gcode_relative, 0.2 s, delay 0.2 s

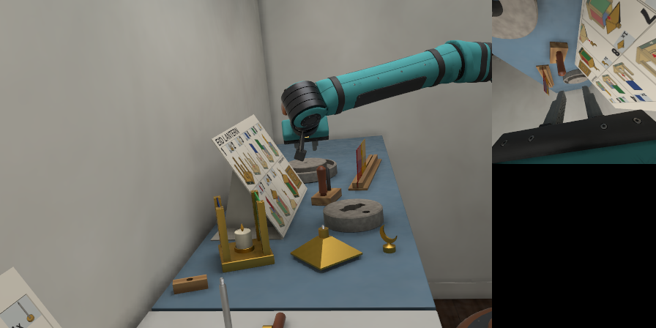R 572 287 198, 41 -70 -59, 86 51 0, 32. Camera -48 1392 445, 58 -78 -21, -81 -57 -13

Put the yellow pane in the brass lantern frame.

G91 G1 X0.4 Y-48.2 Z0.3 A0.1 B0.1 C-2.2 S32.0
